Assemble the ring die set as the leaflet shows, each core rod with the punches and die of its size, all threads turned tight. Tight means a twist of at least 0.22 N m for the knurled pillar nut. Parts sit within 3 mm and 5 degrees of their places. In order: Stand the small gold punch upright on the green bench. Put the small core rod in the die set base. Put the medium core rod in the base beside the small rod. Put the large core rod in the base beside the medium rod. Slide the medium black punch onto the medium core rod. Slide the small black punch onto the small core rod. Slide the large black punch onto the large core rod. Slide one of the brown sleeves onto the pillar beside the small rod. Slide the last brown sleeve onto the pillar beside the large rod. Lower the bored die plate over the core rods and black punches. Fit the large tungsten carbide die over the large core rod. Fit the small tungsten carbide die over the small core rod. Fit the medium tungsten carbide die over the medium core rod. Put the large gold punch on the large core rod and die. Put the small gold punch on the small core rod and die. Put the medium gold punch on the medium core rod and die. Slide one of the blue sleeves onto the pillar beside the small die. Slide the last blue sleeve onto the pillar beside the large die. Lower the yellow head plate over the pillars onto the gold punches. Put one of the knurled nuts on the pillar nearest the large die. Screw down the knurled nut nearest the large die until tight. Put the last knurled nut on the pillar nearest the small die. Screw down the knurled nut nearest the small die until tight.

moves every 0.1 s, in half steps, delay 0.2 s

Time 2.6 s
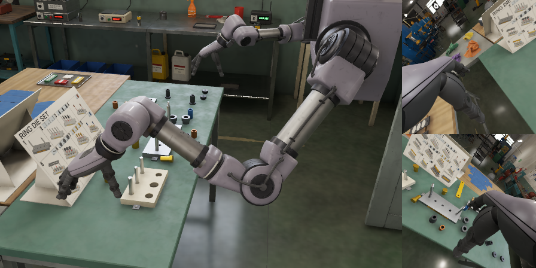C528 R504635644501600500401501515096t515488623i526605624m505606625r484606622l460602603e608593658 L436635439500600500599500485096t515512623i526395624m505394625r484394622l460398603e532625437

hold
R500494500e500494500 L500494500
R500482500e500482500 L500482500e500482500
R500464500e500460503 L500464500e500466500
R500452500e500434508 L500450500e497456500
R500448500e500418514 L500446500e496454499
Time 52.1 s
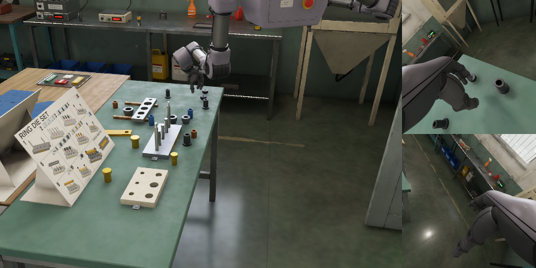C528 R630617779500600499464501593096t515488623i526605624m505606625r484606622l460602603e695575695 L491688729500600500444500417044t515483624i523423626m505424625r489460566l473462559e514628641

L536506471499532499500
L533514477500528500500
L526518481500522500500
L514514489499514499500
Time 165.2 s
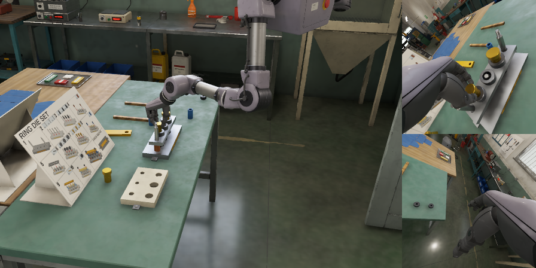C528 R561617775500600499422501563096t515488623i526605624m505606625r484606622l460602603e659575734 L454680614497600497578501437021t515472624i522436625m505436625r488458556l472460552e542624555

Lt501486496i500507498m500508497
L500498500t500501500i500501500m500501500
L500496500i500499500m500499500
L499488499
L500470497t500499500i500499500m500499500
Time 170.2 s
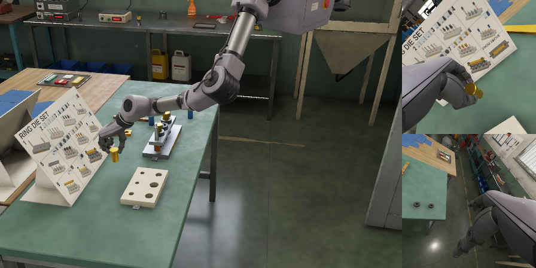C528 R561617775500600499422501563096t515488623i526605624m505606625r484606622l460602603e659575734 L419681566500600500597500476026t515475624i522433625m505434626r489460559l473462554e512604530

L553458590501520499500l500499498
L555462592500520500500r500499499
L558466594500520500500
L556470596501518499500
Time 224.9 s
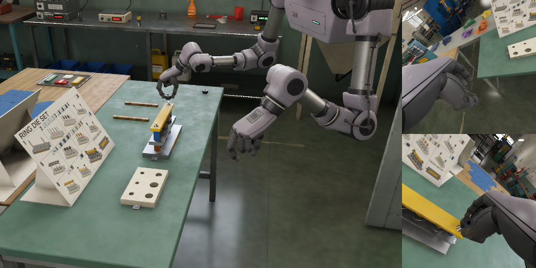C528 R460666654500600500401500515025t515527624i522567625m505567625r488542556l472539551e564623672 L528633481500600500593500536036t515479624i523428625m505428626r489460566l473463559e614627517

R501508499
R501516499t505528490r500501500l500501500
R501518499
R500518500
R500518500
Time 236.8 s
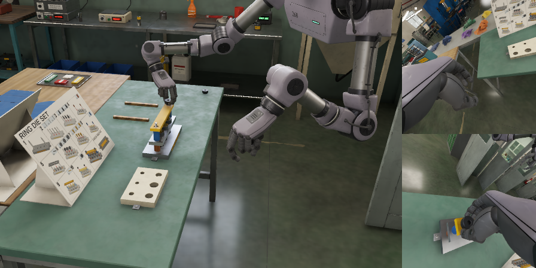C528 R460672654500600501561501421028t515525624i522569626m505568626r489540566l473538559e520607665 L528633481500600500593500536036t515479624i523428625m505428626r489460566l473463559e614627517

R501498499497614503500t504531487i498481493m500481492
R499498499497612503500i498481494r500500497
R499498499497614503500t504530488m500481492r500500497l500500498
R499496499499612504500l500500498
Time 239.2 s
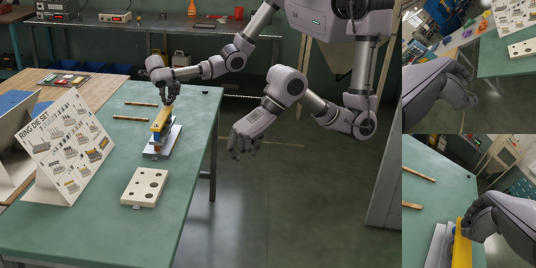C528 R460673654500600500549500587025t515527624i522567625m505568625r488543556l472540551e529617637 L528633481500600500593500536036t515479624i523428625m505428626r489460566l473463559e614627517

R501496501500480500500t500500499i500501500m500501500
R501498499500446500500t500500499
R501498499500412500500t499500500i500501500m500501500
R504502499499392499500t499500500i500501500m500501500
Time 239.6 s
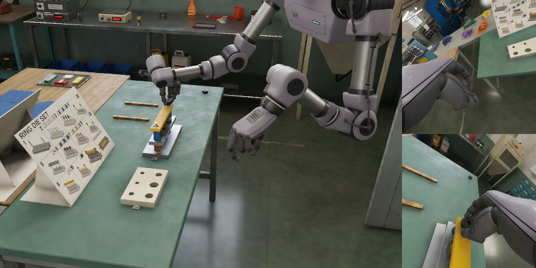C528 R460672654500600500543500590027t516525624i522567625m505568625r488543556l472540551e530618638 L528633481500600500593500536036t515479624i523428625m505428626r489460566l473463559e614627517

R504502499501386499500t499498500i500503500m500503500
R501500499500384500500t500494500i501506500m500506500r500499503l500499502
R501500499500386500500i500505500m500504500r500498506l501498505
R503500500499386501500t500497500r500497507l501498506
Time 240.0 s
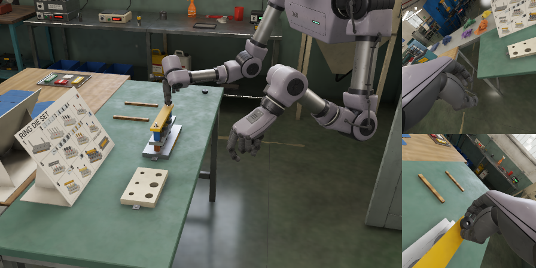C528 R460672654501600500476500597031t515523624i522569625m505570626r488543556l472540551e547625643 L528633481500600500593500536036t515479624i523428625m505428626r489460566l473463559e614627517

R503500500499388501500r500498506l500499505
R503498500499386501500t500501500r500499504l500500504
R501498499499384501500r500500503
R500498500499384501500
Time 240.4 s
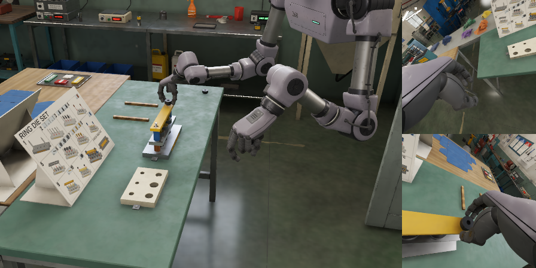C528 R461673654501600500414501550040t515519624i523574626m505574626r489540563l473538557e562627659 L528633481500600500593500536036t515479624i523428625m505428626r489460566l473463559e614627516

R501500501497388500500
R501498501497386500500
R501500501497388500500
R499500501497386500500
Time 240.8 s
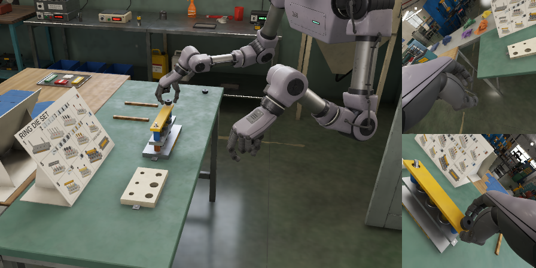C528 R461673654501600502404501472039t515520624i523574626m505574626r489540566l473538559e562619681 L529633481500600500593500536036t515479624i523428625m505428626r489460566l473463559e614627517

R499498501496386499500
R499496501497388497500
R499498501499388499500
R499498499499388499500
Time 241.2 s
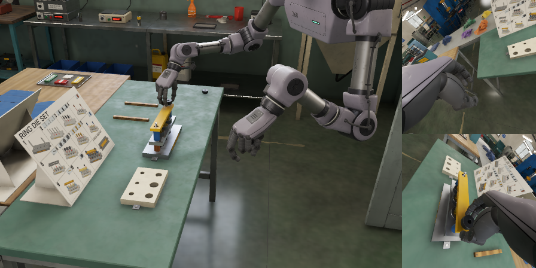C528 R461673654500600502453501412039t515520624i523574626m505574626r489540566l473538559e549610690 L528633481500600500593500536036t515479624i523428625m505428626r489460566l473463559e614627517

R499498499497386497500
R497498497500386497500
R499498496500392497500
R500498494501432496500
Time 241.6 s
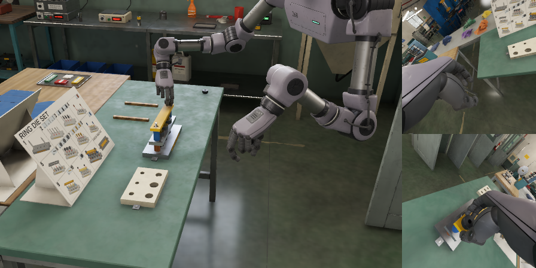C528 R461672655499600500530501405039t515520624i523574626m505574626r489540566l473538559e529609676 L528633481500600500593500536036t515479624i523428625m505428626r489460566l473463559e614627517

R503498497501472496500
hold
hold
R499500499501506501500t500501501i500498500m500498500
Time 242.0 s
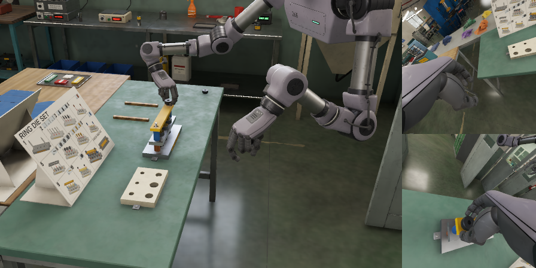C528 R460672654500600500573500431039t515520624i523574626m505574626r489540566l473538559e517605661 L528633481500600500593500536036t515479624i523428625m505428626r489460566l473463559e614627517

R500502500501518501500t500505501i499494500m500494500
R500502503500554500500t500508500i499491500m500491500
R501502501499590501500t500506500i499494500m500494500
R503500503499608501500t500506500i500499500m500499500
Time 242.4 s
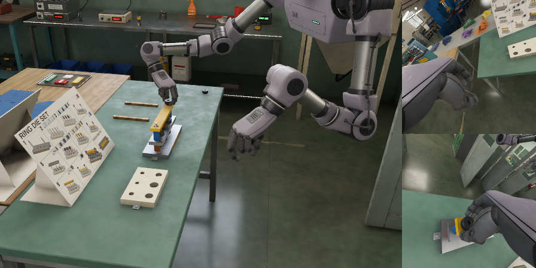C528 R461672654500600500570500429036t515521625i523572626m505572626r489540566l473538559e518606662 L528633481500600500593500536036t515479624i523428625m505428626r489460566l473463559e614627517

R501500501499614501500t501506499i500495499m500495498
R500500500497614503500t502519494i499488497m500488495r500500498l500500498
R499498499499614504500t504529488i498481494m500482492r500500497
R500498500499614504500t503529488m500483493l500500497
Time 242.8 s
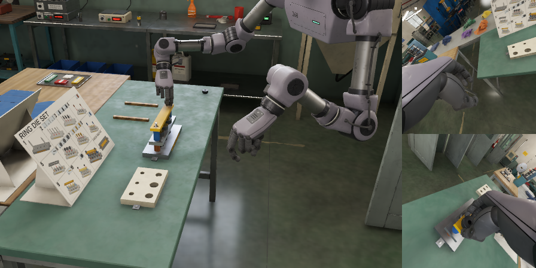C528 R461672654501600501508501400028t514527625i522569626m505570626r489540566l473538559e534609680 L529633481500600500593500536036t515479624i523428625m505428626r489460566l473463559e615627516

R499496499499610504500t503528489r500500497
R499496499499612504500r500500497l500500498
R499496499499614504500l500500498
R497496500500612503500m500484494r500500497l500500498
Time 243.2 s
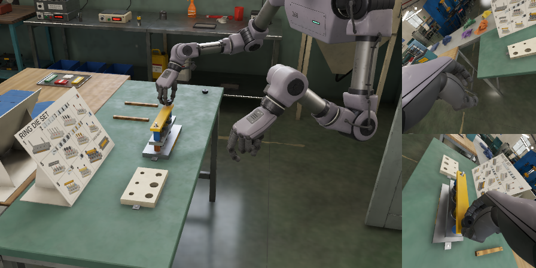C528 R461673654501600501434502425025t515528624i522568626m505568625r489540563l473538556e553612690 L529633481500600500593500536036t515479624i523428625m505428626r489460566l473463559e615627516

R497494500500610503500t503526490i499483495l500501498
R497494500503612503500t503526491r500501497l500501498
R496496501503612503500t503525491i499484495m500485494l500501498
R497496503503614500500t503524491l500501498
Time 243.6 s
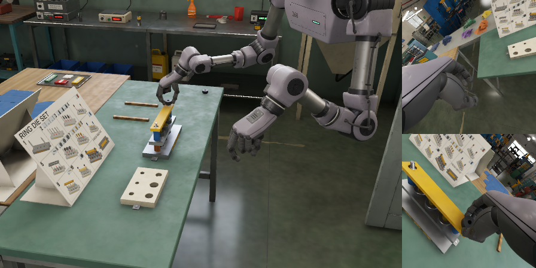C528 R461673653501600499400501496025t515528624i522568626m505568626r489540559l473538554e564622675 L529633481500600500593500536036t515479624i523428625m505428626r489460566l473463559e614627517

R497494503503612500500t503524492m500486495r500501499
R497496503503612500500i499485496l500501499
R497496503503614500500t502524492m500487495r500501499
R499496501503612500500r500501499
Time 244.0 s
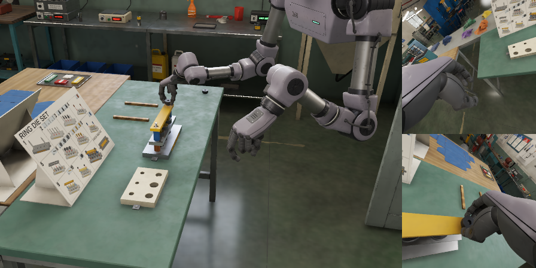C528 R460673653500600499427501569025t515527624i522568626m505568626r488541557l472540551e559627654 L528633481500600500593500536036t515479624i523428625m505428626r489460566l473463559e614627517

R500496503500614500500t502524492i499486496m500488495
R500496503500610500500
R500496503501604499500t501523493
R500496503501566499500
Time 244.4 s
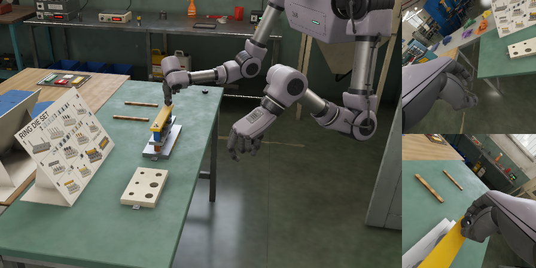C528 R460673654499600499501501600025t515527624i522568626m505567626r488543556l472540551e542623640 L528633481500600500593500536036t515479624i523428625m505428626r489460566l473463559e614627517

R501496501501526499500
Ri499488496
Rt503523493m500489496
Rt502518495i499491497m500492497
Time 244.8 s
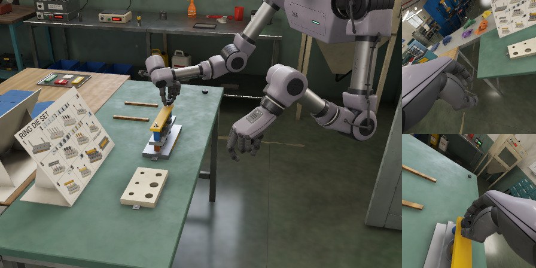C528 R460673654500600500548500588026t514526624i522567626m505567626r488543556l472540551e529617638 L528633481500600500593500536036t515479624i523428625m505428626r489460566l473463559e614627517

R500496500500494500500t501506499i500497499m500497499
R500496500500482500500t499500500i500500501m500501500
R500496500500446500500t499499500i500501500
R501498499500410500500m500501500
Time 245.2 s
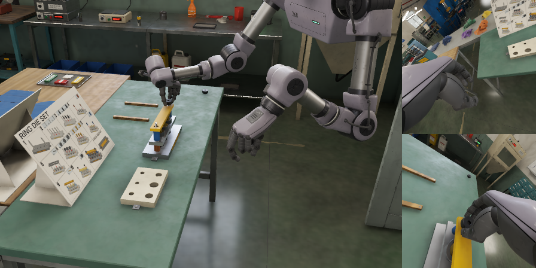C528 R460673654500600500548500588026t515526624i522567625m505567626r488543556l472540551e529617637 L528633481500600500593500536036t515479624i523428625m505428626r489460566l473463559e614627517

R504502499500390500500t500499500i500501500
R504502499500388500500t500497500i500503500m500502500
R501500499500386500500t500494500i501506500m500506500r500499503l500499502
R501500499500384500500t500495499m500505499r500498506l501498505
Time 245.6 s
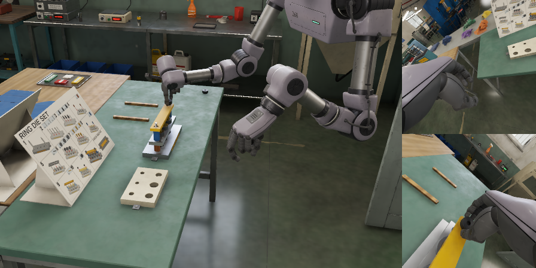C528 R460672654500600500506500600030t514524625i522568626m505569626r488543556l472540551e542624641 L528633481500600500593500536036t515479624i523428625m505428626r489460566l473463559e614627517

R503500500500386500500t501498500i500503500r500497507l501498506
R503500500499386501500r500499506l500499505
R503500500499388501500r500500504l500500504
R503500500499386501500r500500503l500500502
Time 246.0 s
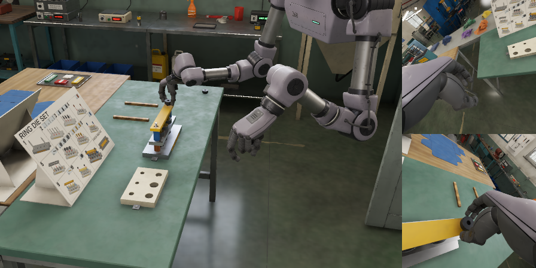C528 R460673654501600500425501566040t514519624i523574626m505574625r489540561l473538555e559627654 L528633481500600500593500536036t515479624i523428625m505428626r489460566l473463559e614627516

R501498501499386501500
R500498500497386500500
R500498500497388500500
R500500503497388500500
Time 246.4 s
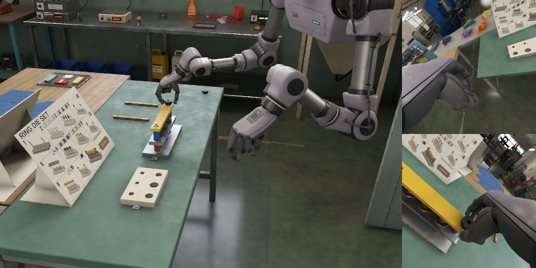C528 R461673654501600501400501491040t515519625i523574626m505574625r489540566l473538559e564622675 L529633481500600500593500536036t515479624i523428625m505428626r489460566l473463559e615627516

R500500503497388500500
R499500501497388497500
R499498501497388497500
R497498500497386497500
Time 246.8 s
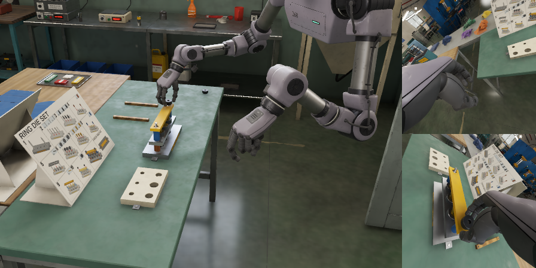C528 R461673654500600502437501423040t515519625i523574626m505575625r489540566l473538559e553612690 L528633481500600500593500536036t515479624i523428625m505428626r489460566l473463559e614627517

R497498500499386499500
R499498499500386497500
R499498499500388497500
R500498497500394494500
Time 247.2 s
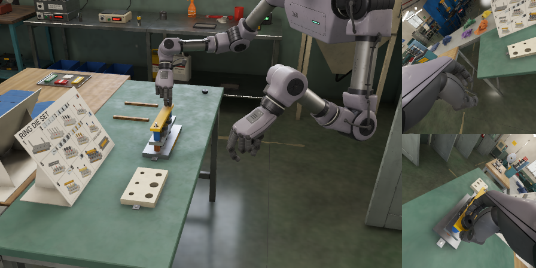C528 R461673655499600501512501401040t515519625i523574626m505575625r489540566l473538559e534609680 L528633481500600500593500536036t515479624i523428625m505428626r489460566l473463559e614627517

R500496494501430496500
R501496496500470497500
R504500501501494499500
hold
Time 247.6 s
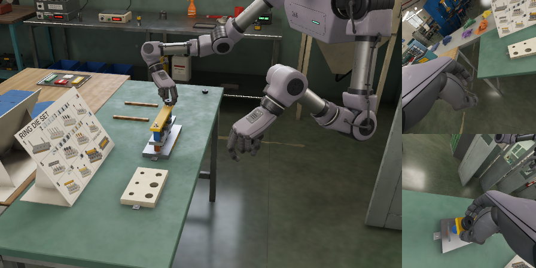C528 R460672654499600499572500430040t515519625i523574626m505575625r489540566l473538559e517606662 L528633481500600500593500536036t515479624i523428625m505428626r489460566l473463559e614627517

hold
R500502500500506500500t500503500i500497500m500499501
R500502500500518500500t500506500i499493500m500495501
R500502503500554500500t500509500m500492500
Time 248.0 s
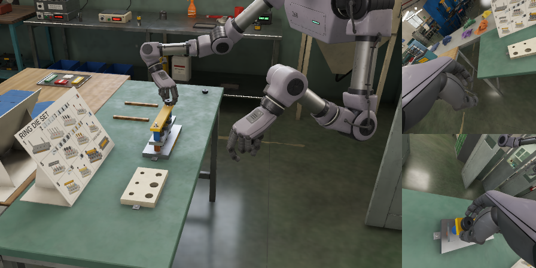C528 R461672654500600500574500432040t515519625i523574626m505575625r489540566l473538559e517605661 L528633481500600500593500536036t515479624i523428625m505428626r489460566l473463559e614627517

R500500500501590501500t500506500i499493500
R503500503500608500500t500501499i500498499m500494499
R503500500497612503500t501507498i499494498m500495498
R500498500497614503500t502520494i499489497m500489496r500501498l500500498
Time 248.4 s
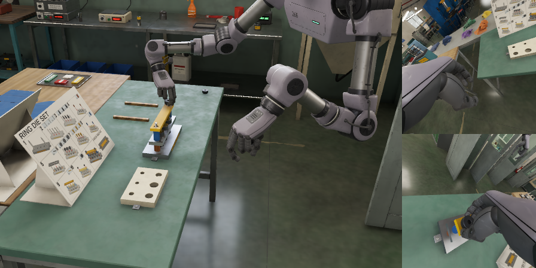C528 R461673654500600501546501411028t515526625i522569626m505570626r489540566l473538559e524608670 L528633481500600500593500536036t515479624i523428625m505428626r489460566l473463559e614627516

R500498500497614503500t503531488i499483495m500484493r500500497
R497498500497614503500t504533486i499482494m500482492r500500497l500500497
R499496499499614504500i498481494m500481492r500500497
R499496499499612504500t503532487r500500497l500500498
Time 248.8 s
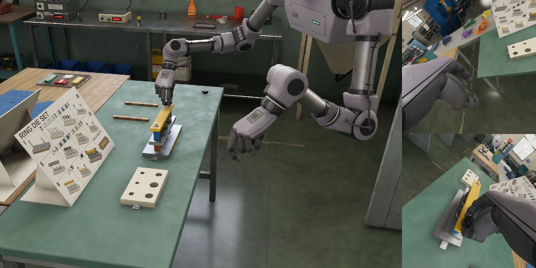C528 R461673654501600501468501405025t515528624i522567625m505569625r489540564l473538558e544610688 L529633481500600500593500536036t515479624i523428625m505428626r489460566l473463559e615627516

R497496500499610504500t503531488i499482494m500482493r500500497l500500498
R497496500500614503500t503529489i499483495m500483493r500500497l500500498
R497496500503614503500t503527490i499484495m500484494r500501497l500501498
R496496501503612503500t503525491i499485495l500501498
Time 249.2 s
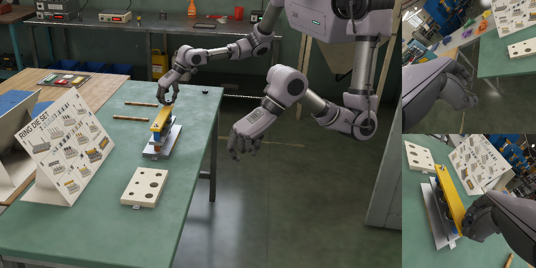C528 R461673654501600499410501457024t515529624i522567625m505569625r489540560l473538555e560616685 L529633481500600500593500536036t515479624i523428625m505428626r489460566l473463559e614627517

R497496503501612501500t502524491m500485494r500501498l500501498
R497496503503614500500t502524492i499486496r500501498
R497496503503612500500t502523492m500486494r500501499l500501499
R499496504503612500500r500502499l500501499
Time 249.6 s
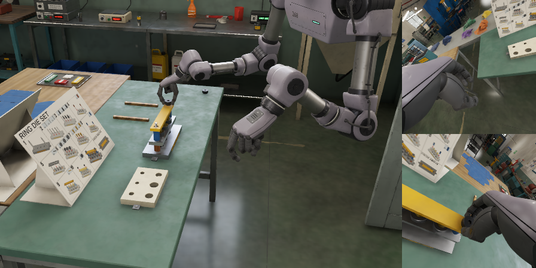C528 R461673653500600499403500526024t515528624i522567625m505569626r488541558l473539553e564626664 L529633481500600500593500536036t515479624i523428625m505428626r489460566l473463559e614627517

R499496504503612500500i499487496
R499496504501612499500t501523492m500487495
R500496506500612500500
R501496504500614500500t501524492
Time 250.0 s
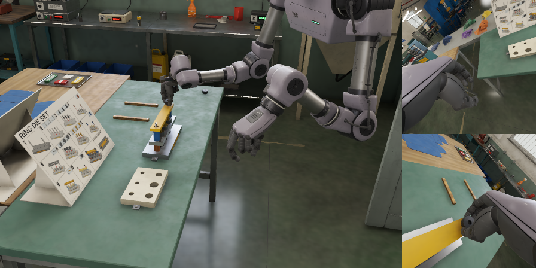C528 R460673653500600499460501592025t516528624i522567626m505568625r488543556l472540551e551626645 L528633481500600500593500536036t515479624i523428625m505428626r489460566l473463559e614627517

R501496504501604499500
R503496503503566497500
R504496501501526499500
R503496500
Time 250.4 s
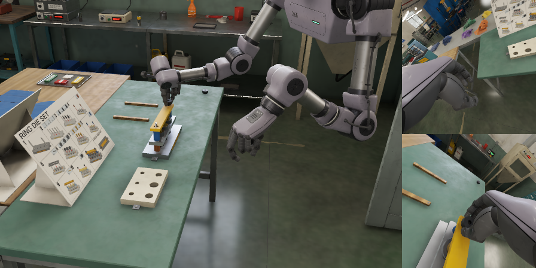C528 R460673654499600499538501592025t515528624i522567625m505568625r488543555l472540551e532619638 L528633481500600500593500536036t515479624i523428625m505428626r489460566l473463559e614627517

hold
Rt502519494i499491497m500490496
R503496500500492500500t501507499i500497499m500496499
R503496500500480500500t500499500i500501500m500501500
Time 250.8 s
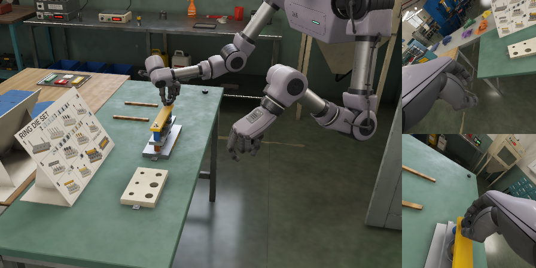C528 R460673654500600500549500587025t514527624i522566625m505568625r488543555l472540551e529617637 L528633481500600500593500536036t515479624i523428625m505428626r489460566l473463559e614627517

R503496500500446500500
R501498499500410500500t499500500i500501500
R503502497501390499500t499500500i500501500m500501500
R504502499501386499500t499499499i500503500m500503500
